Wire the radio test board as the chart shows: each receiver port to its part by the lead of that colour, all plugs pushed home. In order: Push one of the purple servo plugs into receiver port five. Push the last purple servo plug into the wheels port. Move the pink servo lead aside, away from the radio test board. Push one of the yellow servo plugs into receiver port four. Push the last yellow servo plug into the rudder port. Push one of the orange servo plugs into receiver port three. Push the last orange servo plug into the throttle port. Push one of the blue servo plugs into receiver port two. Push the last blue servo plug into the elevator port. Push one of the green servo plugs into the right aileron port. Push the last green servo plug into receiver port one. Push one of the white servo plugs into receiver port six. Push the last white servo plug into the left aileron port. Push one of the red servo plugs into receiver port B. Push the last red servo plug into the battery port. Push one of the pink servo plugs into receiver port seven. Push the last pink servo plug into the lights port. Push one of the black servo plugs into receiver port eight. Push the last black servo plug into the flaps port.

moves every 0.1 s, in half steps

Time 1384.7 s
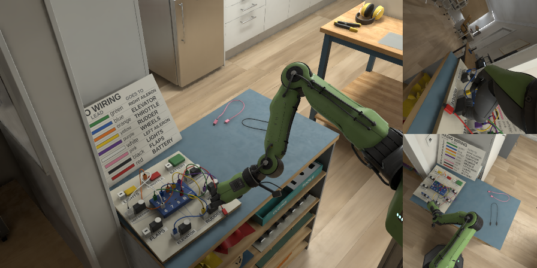C541 R505747441458587525420477445009t518530606i518564608m507544574r490540566e569664496

R505534526502520491500
R505522513
hold
hold
hold
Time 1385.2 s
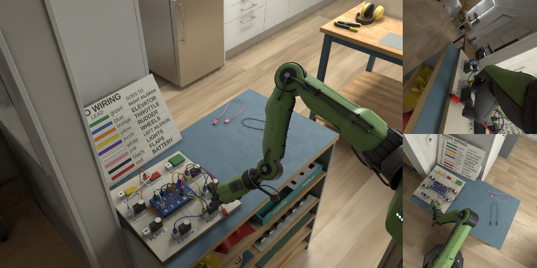C541 R506753446465589530413481455009t518530606i518564608m507544574r490540566e564661491

R504512497501496494500
R507524497500494490500
R507530497499492486500
R507528495497494486500
R505524495500496488500
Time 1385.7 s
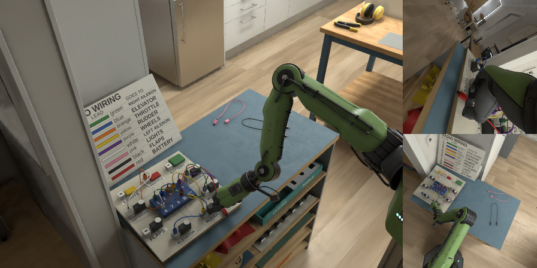C541 R507758445470591528414486451009t518530606i518564608m507544574r490540566e561661489

R502520498500500492500
R500516500501500494500
R500512500501500496500
R500508500
hold
